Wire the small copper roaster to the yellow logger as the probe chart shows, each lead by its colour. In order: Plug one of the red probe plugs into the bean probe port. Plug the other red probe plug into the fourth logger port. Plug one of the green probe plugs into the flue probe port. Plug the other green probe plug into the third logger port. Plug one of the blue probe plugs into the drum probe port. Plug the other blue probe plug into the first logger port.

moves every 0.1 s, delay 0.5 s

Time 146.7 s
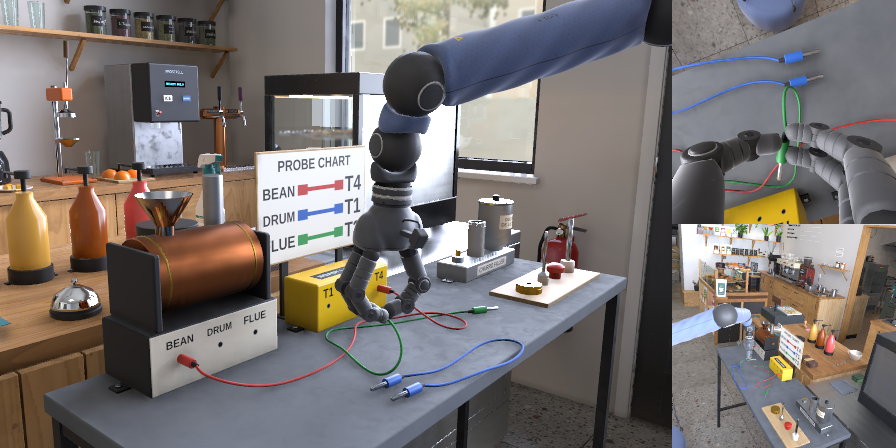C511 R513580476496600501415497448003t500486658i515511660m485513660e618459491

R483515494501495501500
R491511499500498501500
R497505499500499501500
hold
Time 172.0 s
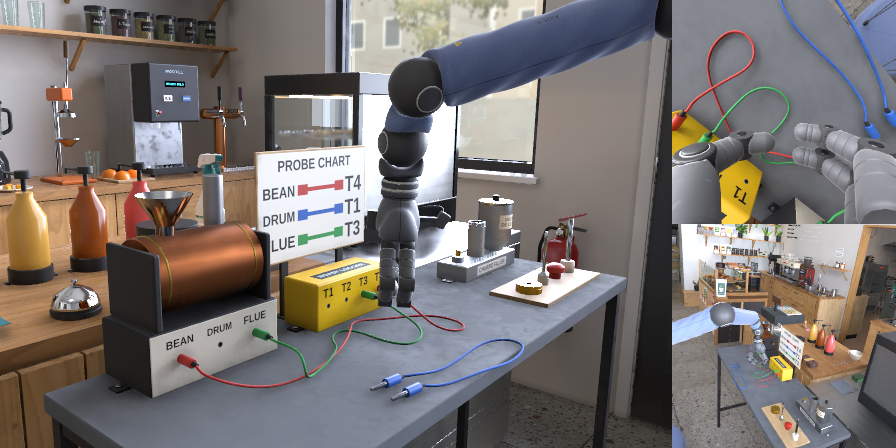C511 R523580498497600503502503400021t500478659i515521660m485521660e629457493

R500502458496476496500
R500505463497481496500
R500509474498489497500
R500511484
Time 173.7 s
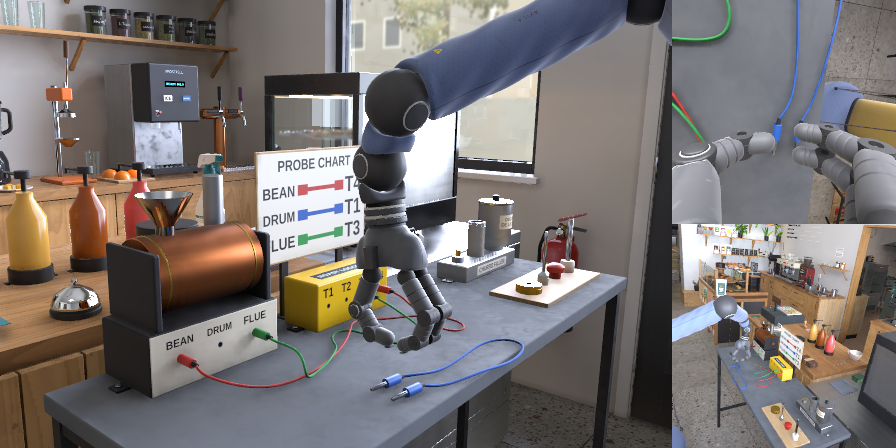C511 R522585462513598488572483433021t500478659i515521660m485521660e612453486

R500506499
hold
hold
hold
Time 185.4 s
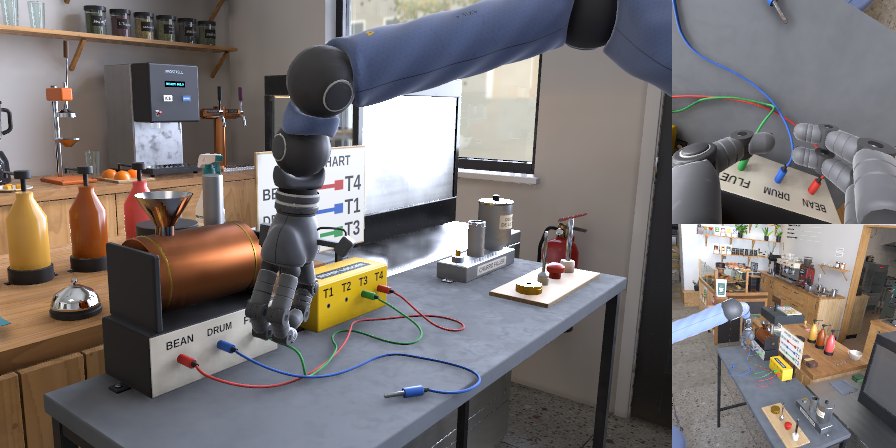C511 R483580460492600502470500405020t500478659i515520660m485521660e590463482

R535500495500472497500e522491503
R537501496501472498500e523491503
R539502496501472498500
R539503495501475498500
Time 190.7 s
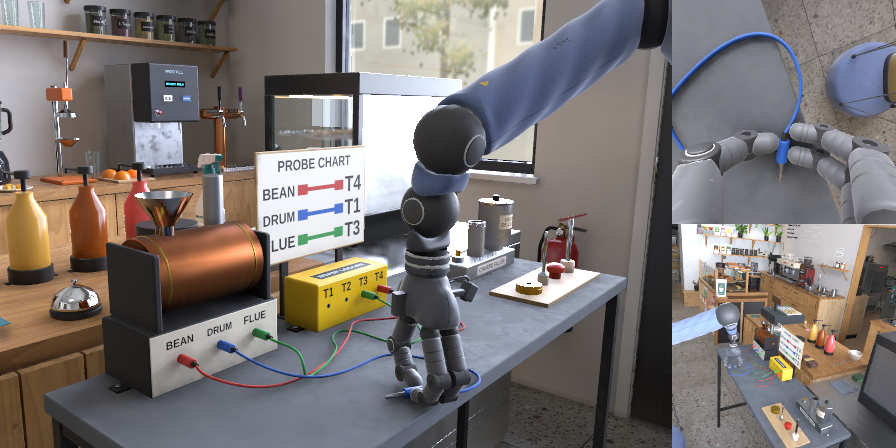C511 R529599452500600500540500408010t500483659i515515660m485515660e617461492

Rt500509496i500492497m500490496
Rm500491496
Rt500508496i500493497
Rt500507497m500492497
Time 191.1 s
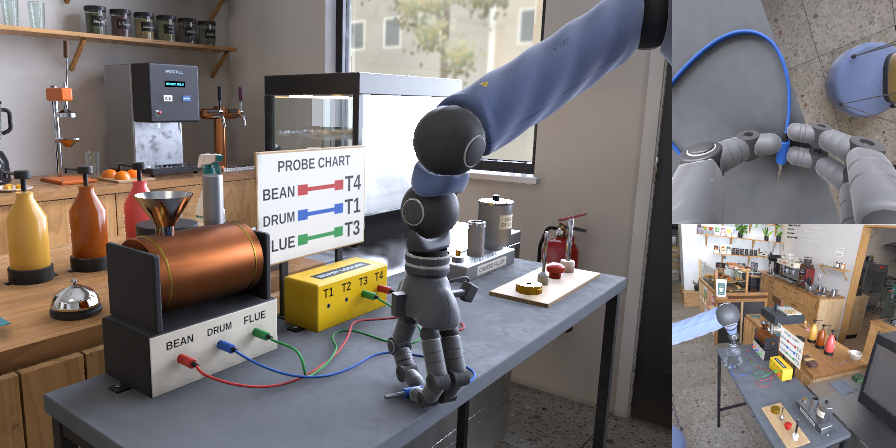C511 R529599452500600500540500408005t500486657i515512659m485514659e617461492

Ri500494497
Rt500506497m500493497
R500499499t500507496m500492496
R500493499t500512493i500490494m500488494
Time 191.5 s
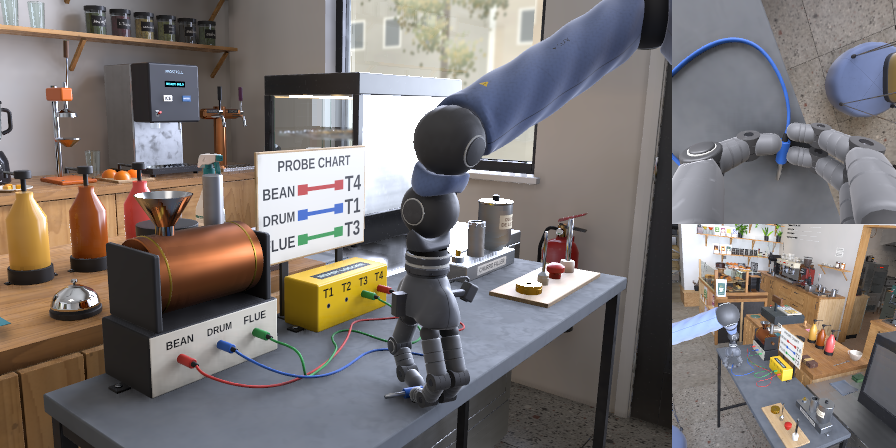C511 R529599452500600500540500408005t500486657i515512659m485514660e617461492

R499485501500501500500t500514492i500488494m500487493
R498475506500505500500
R497470514500510500500e514487497
R494469523500517500500m500486493
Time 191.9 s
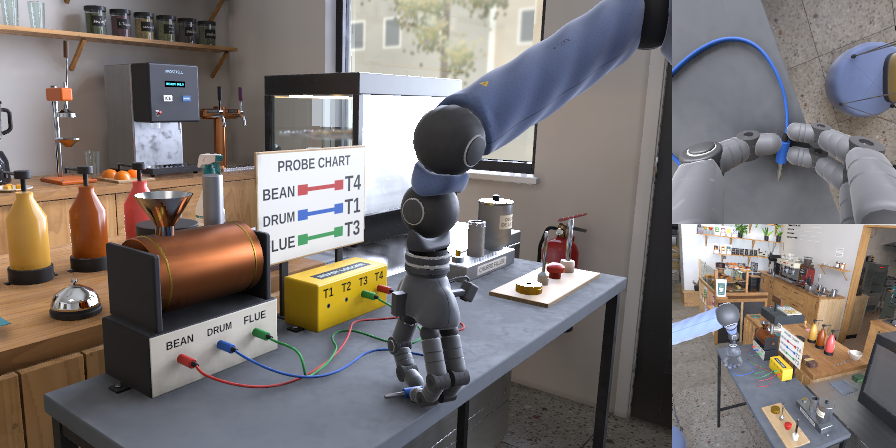C511 R529599452500600500540500408005t500485657i515512660m485514660e617461492

R492470530500524500500
R492477533500527501500
R491483535500527501500
R491491535500527501500e505506504
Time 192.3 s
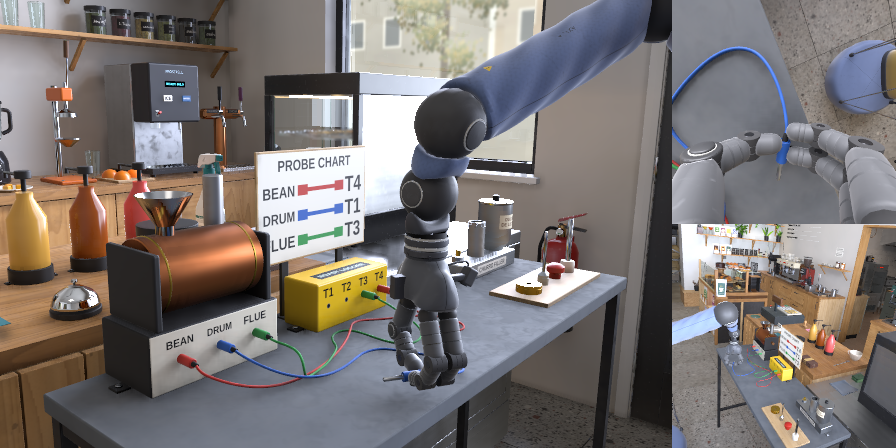C511 R529592455500600500536500407004t500486657i515512660m485514660e619459492

R490497535501528501500
R490503536501528501500
R491508537501526501500
R491512536501523500500e495516508
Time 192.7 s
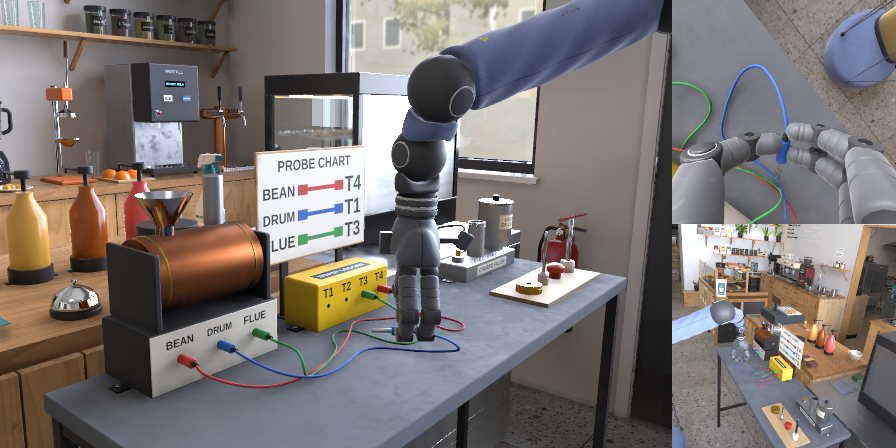C511 R526581470498600499497499400004t500486657i515512660m485514660e627456492

R491514532501519500500e492515506
R491515523501512501500e492514505
R493514514501506501500e493513505
R496508505
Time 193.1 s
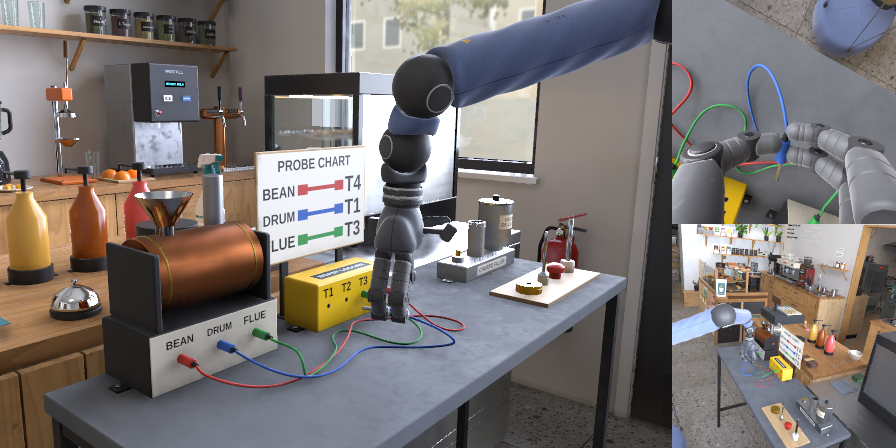C511 R522581484497600500462499407004t500486657i515512660m485514660e628459494

R498503501
hold
R500499499501500500500
hold
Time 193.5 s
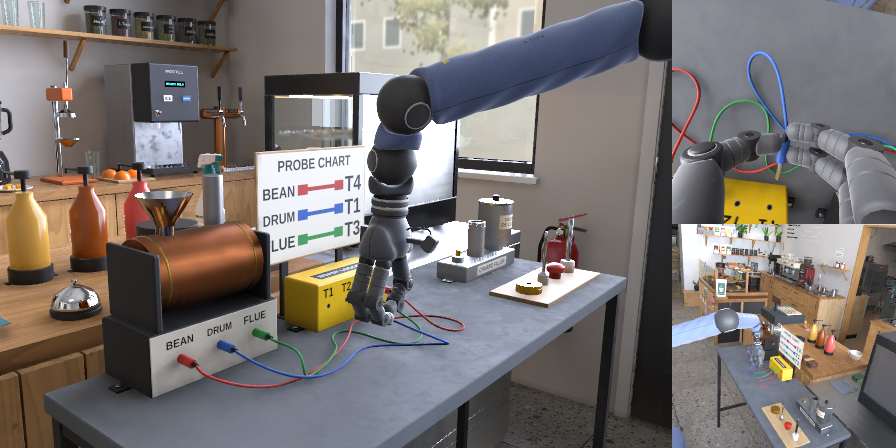C511 R519588496497600501442499419004t500486657i515512660m485514660e625465496

hold
hold
hold
hold
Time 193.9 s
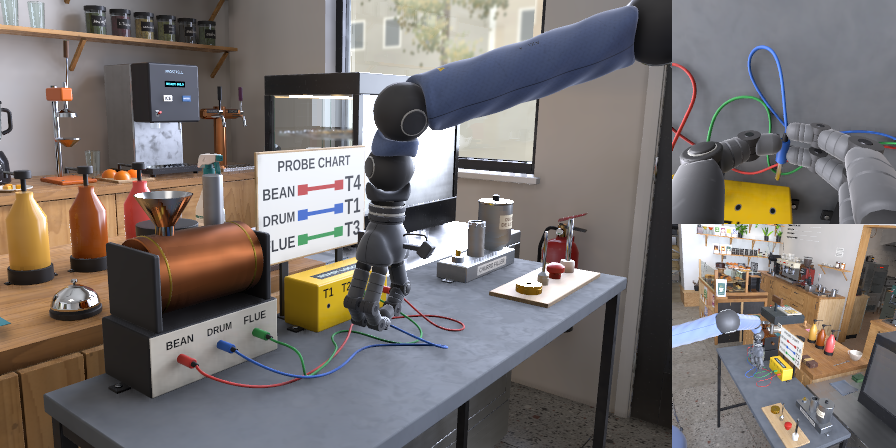C511 R518590497497600502441500419004t500486657i515512660m485514660e624467497

R493498504
R487499509500499500500
R482499512
R482499513500499500500
R484499512
R487499510
R493498505
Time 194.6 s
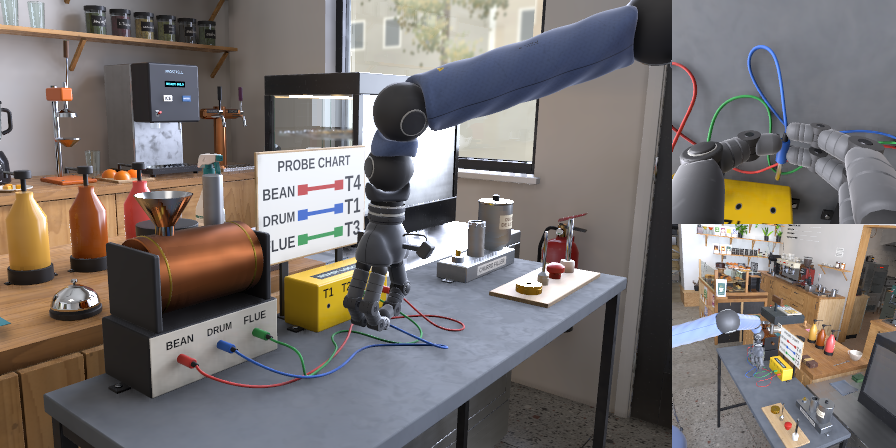C511 R517590499497600502441500419004t500486657i515512660m485514660e621467497

hold
hold
hold
hold
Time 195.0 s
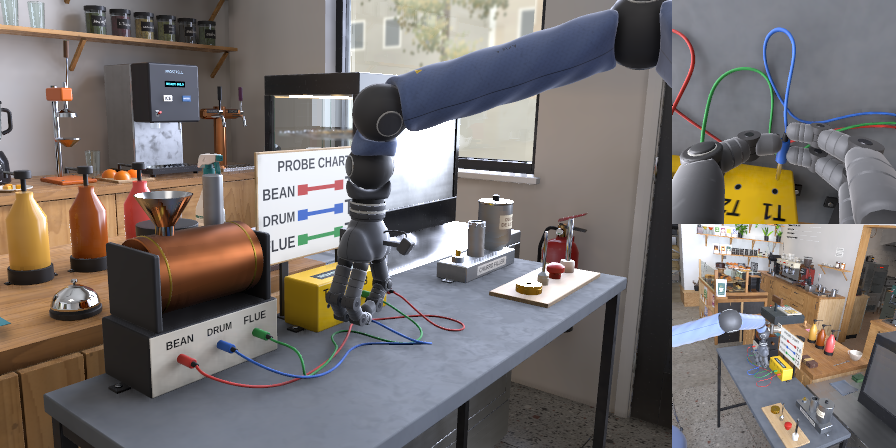C511 R510590505498600501442500419004t500486657i515512660m485514660e615469496

R499499500
R497499501501500500500
R496498501
R496498501
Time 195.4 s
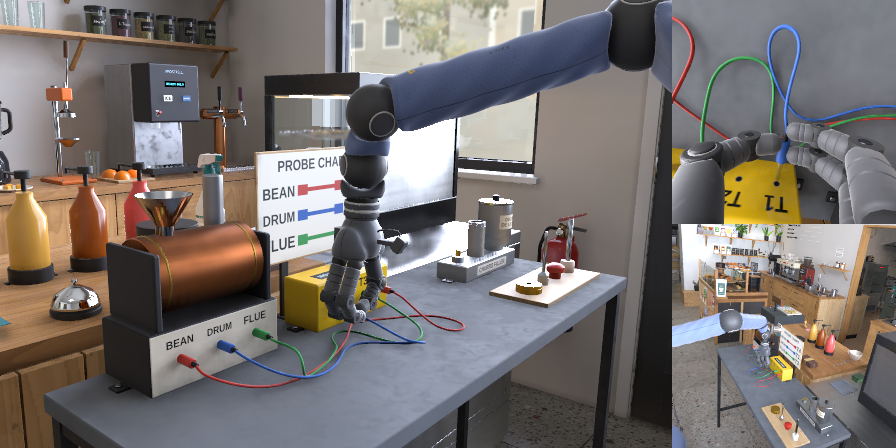C511 R509590506497600502442500419004t500486657i515512660m485514660e615469496

R496499502e494501498
R496499503
R496498502
hold
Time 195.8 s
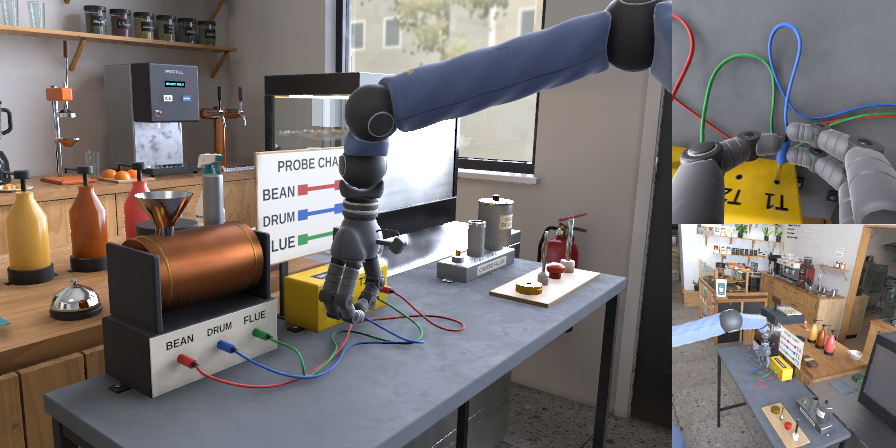C511 R508590507497600502442500419004t500486657i515512660m485514660e614469496

hold
hold
hold
R497498501t500516490i500486492m500484491
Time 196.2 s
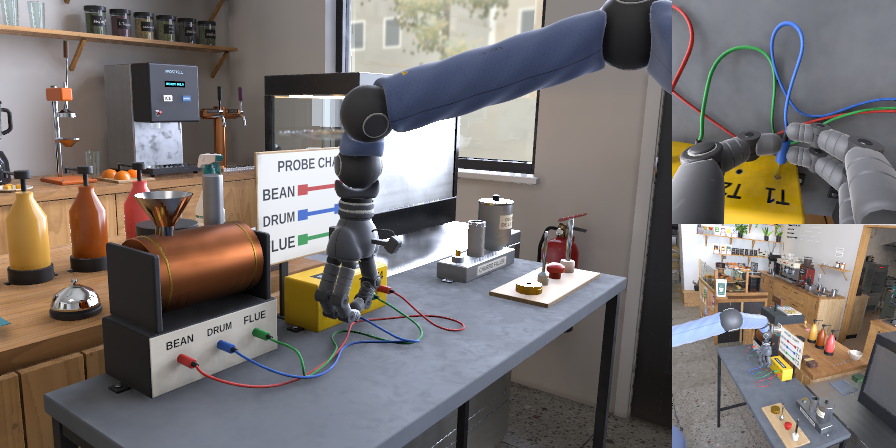C511 R506590508497600502442500419004t500486657i515512660m485514660e612469495

R493498504500499501500t500517490m500483491
R491498505t500517489i500485491m500483490
R491498506501500501500
R492498505t500518489
R492498505
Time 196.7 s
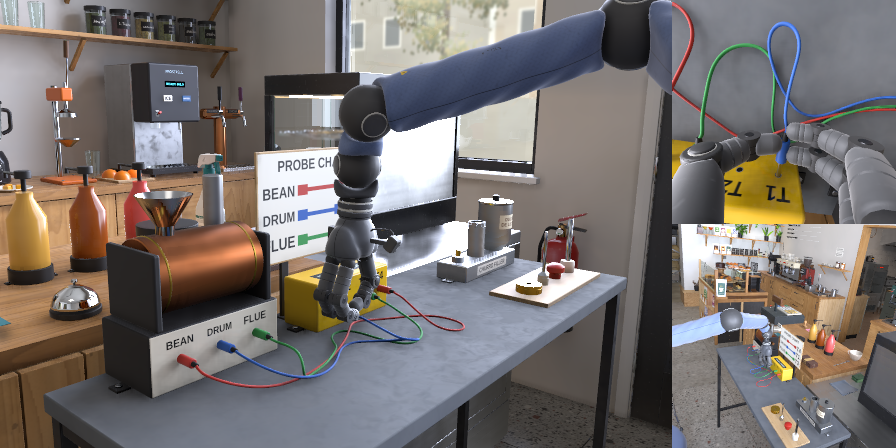C511 R506590508497600502442500419004t500486657i515512660m485514660e612469495

R493498504
R495498503
R495498502
R495498503
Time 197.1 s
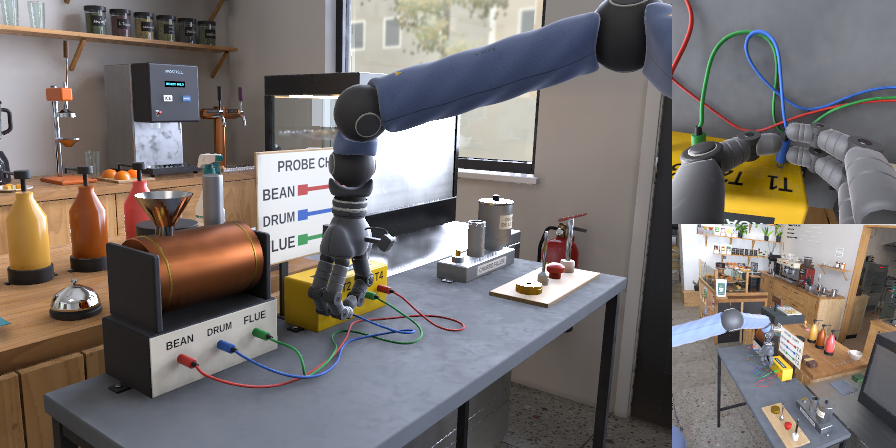C511 R503590511496600503442500418004t500486657i515512660m485513661e610470495

hold
hold
hold
R496499501
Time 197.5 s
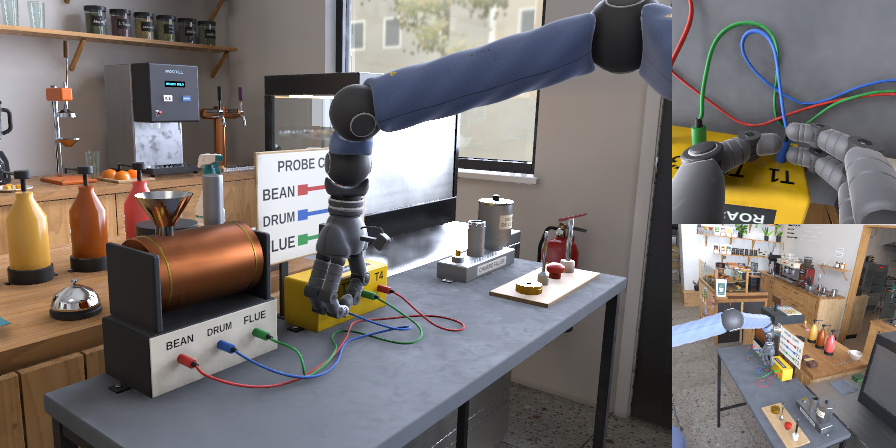C511 R501590512496600503442500418003t500487657i515512660m485513661e608470494

R498499499
R500499498
R501499497
R501498497
R501498497
hold
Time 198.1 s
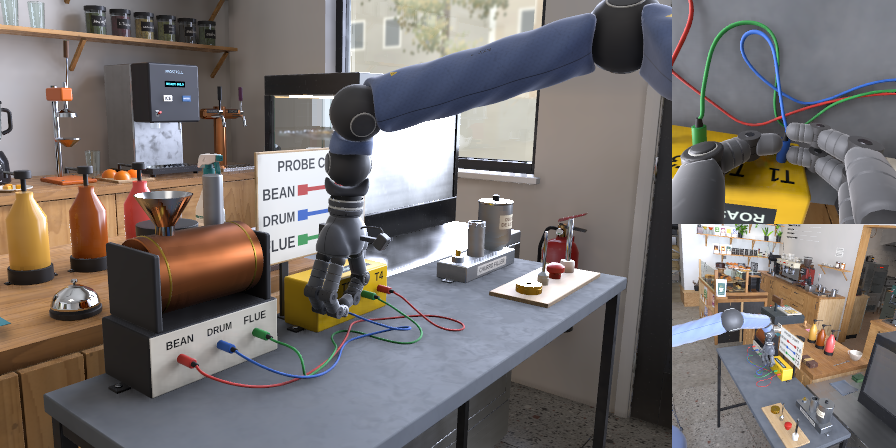C511 R501590512496600503442500418003t500487657i515512660m485513661e609470494

hold
R500498498
hold
hold
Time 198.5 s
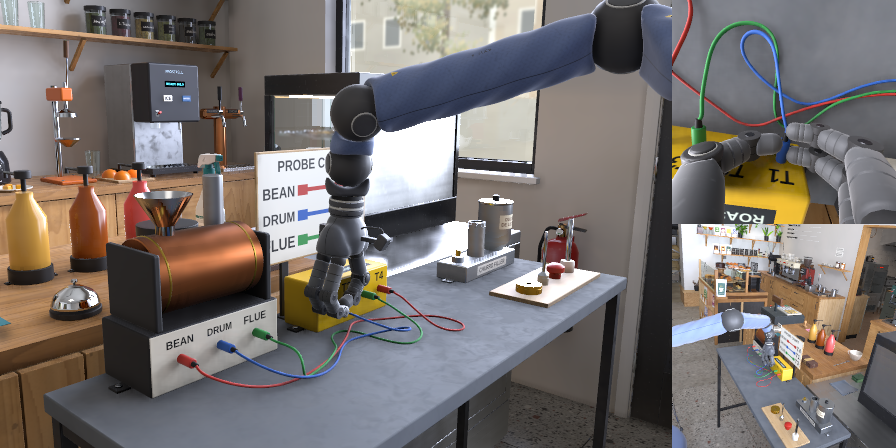C511 R502590512496600503442500418003t500487657i515512660m485513661e609470494

R501498498
Rt500516490i500486492m500484491
Rt500509494i500493495m500491494
Rt500497500i500504499m500502498
Rt500492501i500509500m500507499
Rt500491502i500509501m500507500
Rt500493501
Rt500498500i500502500m500502500
hold
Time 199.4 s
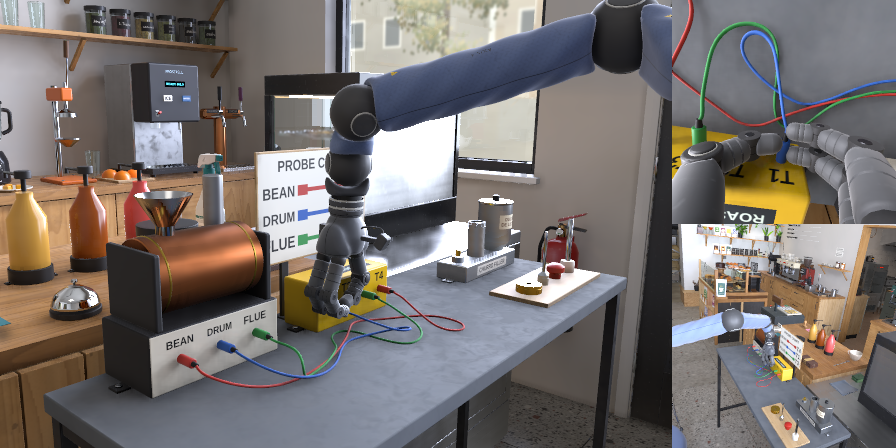C511 R502590512496600503442500418004t500486658i515512660m485514661e609470494

R501497498
R505491494
R510484490
R514476486
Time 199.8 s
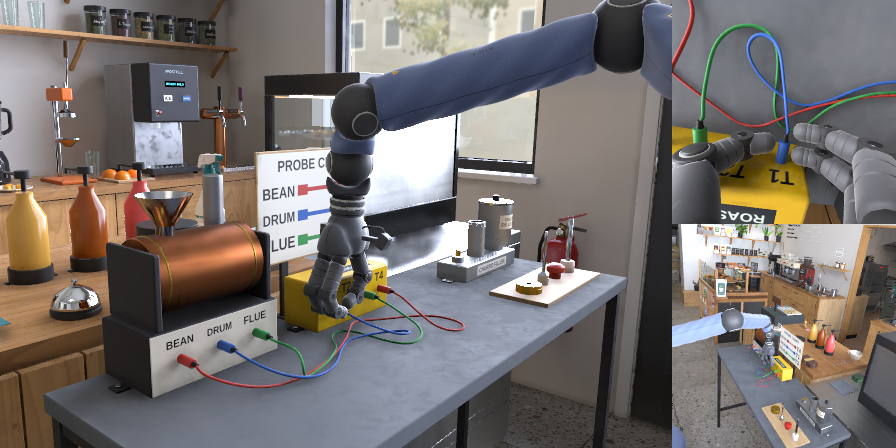C511 R502589512496600503442500418021t500477659i515521660m485521660e610470494

R518470483
R522465480499500499500e520480496
R524461478498500498500
R525460478
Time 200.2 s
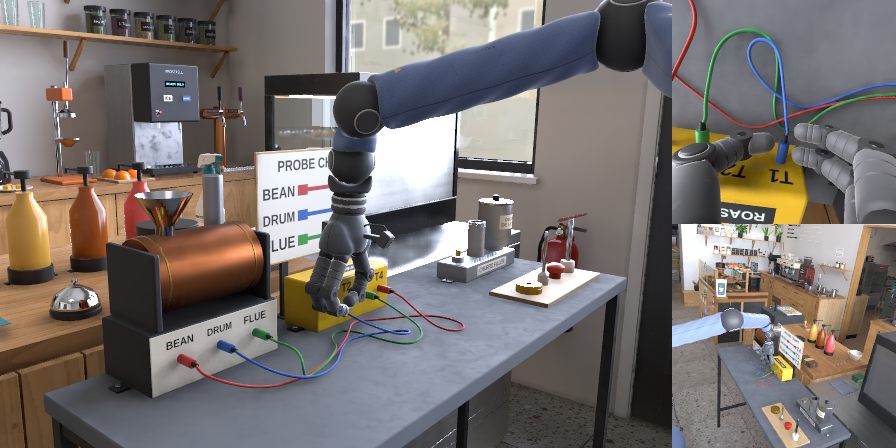C511 R503588511496600503442500418020t500478658i515521660m485521660e611469494

R524462478499500497500
R522466481499500497500
R518471483e512481491
R515477486498500498500e510477487
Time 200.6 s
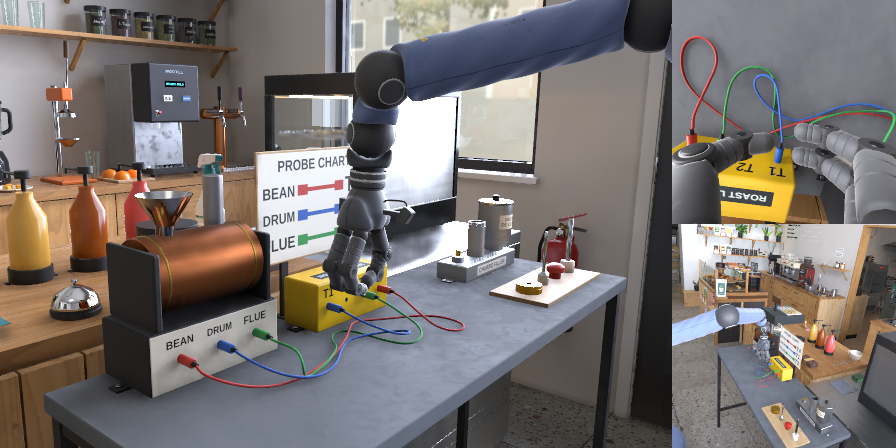C511 R511575504496600503442500418020t500478658i515521660m485521660e619462494

R510482489e506478486
R505490494
hold
hold
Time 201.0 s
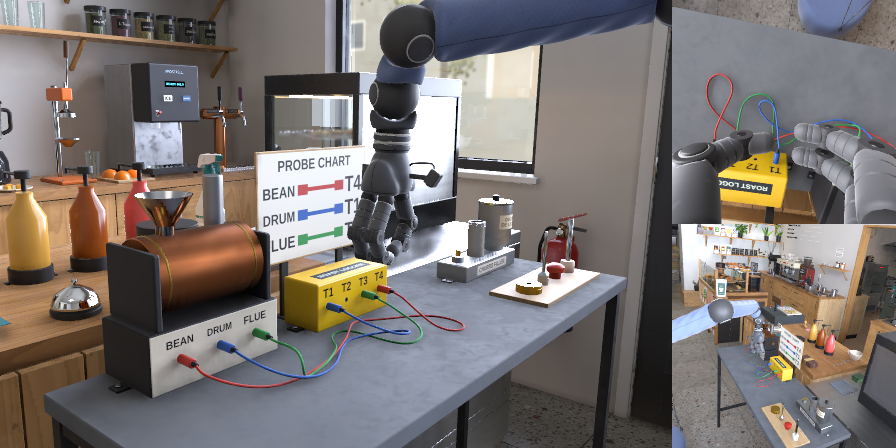C511 R521560495498600502442500418020t500478658i515521660m485521660e629453491

hold
hold
hold
hold
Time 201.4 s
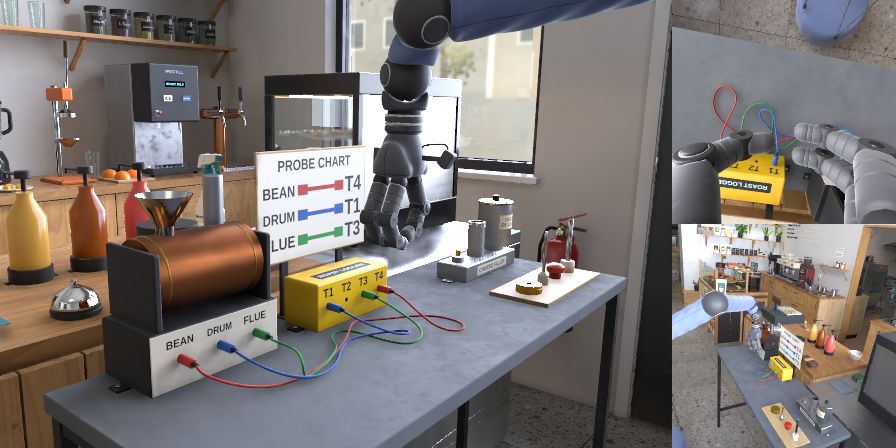C511 R525554492499600500442500418020t500478658i515521660m485521660e633445486

hold
hold
R500499498
hold
hold
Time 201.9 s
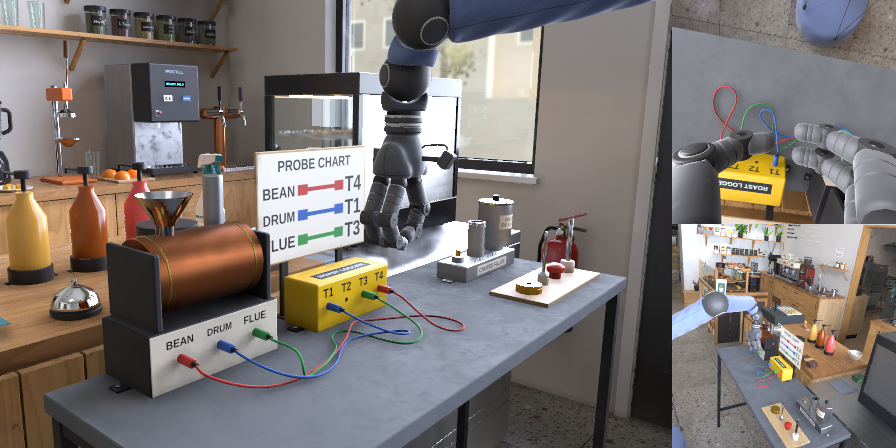C511 R525555492500600500442500418020t500478658i515521660m485521660e633445486

hold
hold
hold
hold
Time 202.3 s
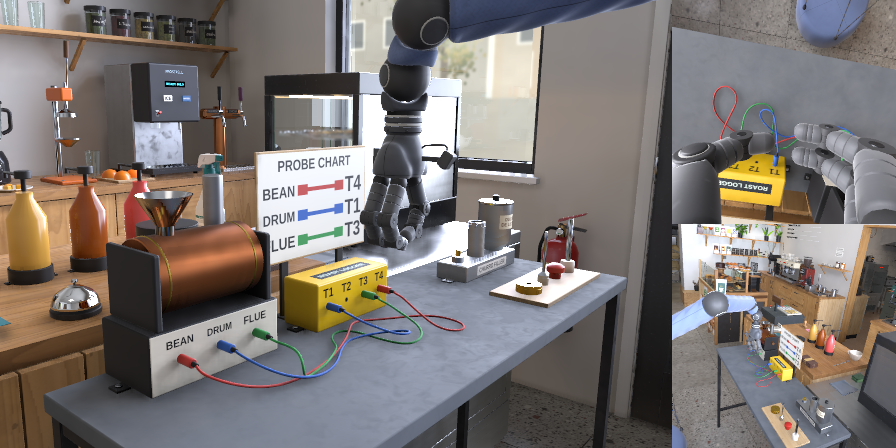C511 R525555492500600500442500418020t500478658i515521660m485521660e633445486

hold
hold
hold
hold
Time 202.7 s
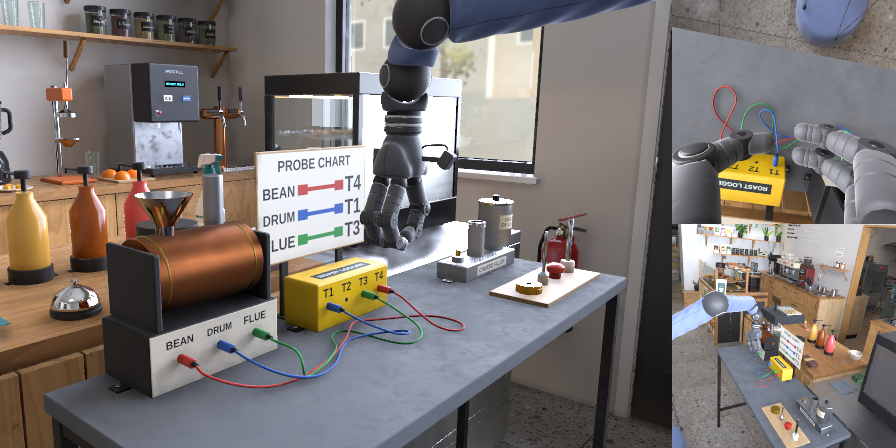C511 R525555492500600500442500418020t500478658i515521660m485521660e633445486

done
